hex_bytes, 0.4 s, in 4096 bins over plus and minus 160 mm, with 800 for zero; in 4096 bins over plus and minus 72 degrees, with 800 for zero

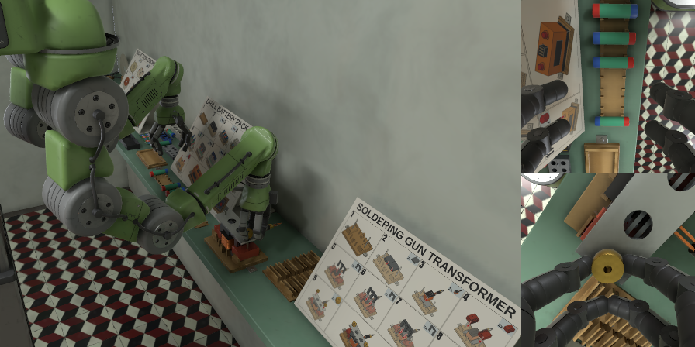R 24 683 961, 0 100 0, 30 0 95, 19, tips 18 -17 147, 18 17 146, -18 5 142, -18 -5 142. L -257 633 1348, 0 100 0, -86 0 -51, 66, tips 18 41 146, 18 -41 146, -18 -41 146, -18 41 147. Base. Camera 787, 3 47 88, 100 -6 0

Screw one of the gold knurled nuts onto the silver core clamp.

854752805806800DB6F8980B7EF80A80081781380081A8198007E580F800800800800800800791800800800800800800800800800800800800800800800
